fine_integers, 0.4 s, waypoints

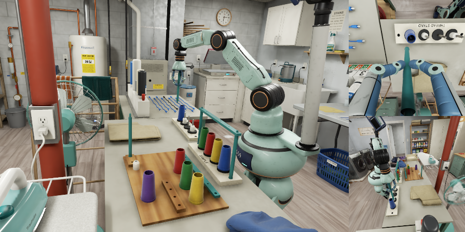R 251 -557 282, 0 1 -100, 49 87 1, 9, tips 0 -12 146, 12 7 146, -10 6 146. Base. Camera 683 919 525, -26 -92 -29, -97 25 5
25132,-55701,28171,-7920,-30380,-219,902,0,-1191,14611,1158,671,14601,-1047,634,14622,0,0,0

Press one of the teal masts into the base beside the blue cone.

22443,-59843,21165,-7732,-30440,-33,0,0,304,13763,-779,-412,13362,894,-551,13271,-36,4,1
